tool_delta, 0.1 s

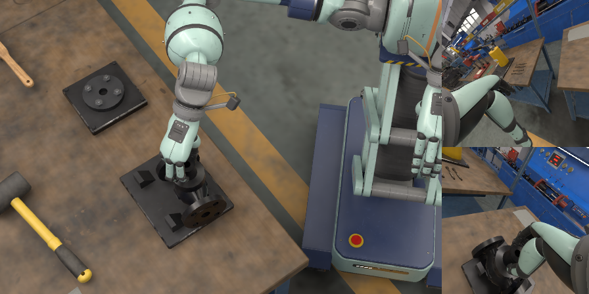R -125 1284 697, 2 100 0, -50 1 -87, 29, tips 15 23 124, 25 67 126, 6 67 125, -10 42 56. L 335 1152 668, 0 100 0, 17 0 98, 96, tips 15 12 123, 21 -106 124, 4 -106 125, -13 -107 122. Camera 2290, -3 86 50, 100 4 0

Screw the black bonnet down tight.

R500501500499500544485t504530490i497484495m499487495r500502499 L500500500
